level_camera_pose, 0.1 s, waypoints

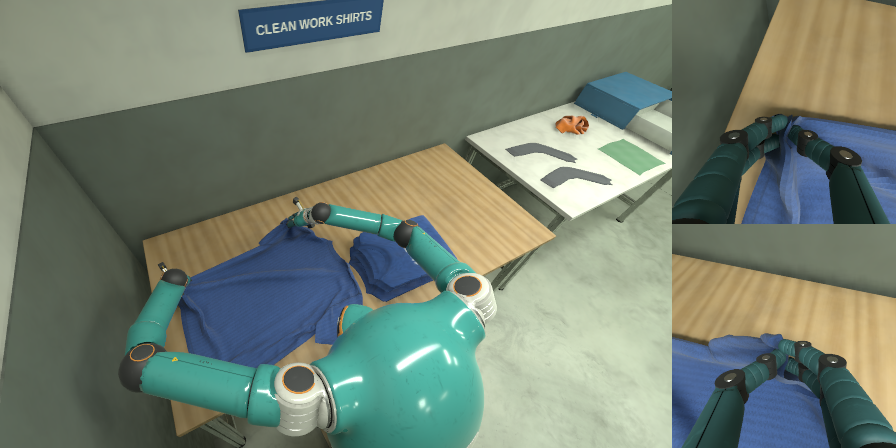R -136 975 835, -52 72 46, 66 0 75, 0, tips 0 -6 146, 12 2 147, -12 6 147. L -523 1024 552, -38 85 37, 74 4 67, 1, tips 0 12 146, 12 -4 148, -12 -10 145. Base. Camera 1099, 3 76 65, 100 -4 0
R466744459448572546566500575000t500500500i500500500m500500500 L369756388462585537574504567001t500500500i500500500m500500500 B500500500

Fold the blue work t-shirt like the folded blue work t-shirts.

R469741454449572547568500574000t500529481i500477486m500476487 L371754385464586536574503567000t500486494i500513494m500505498 B499500500
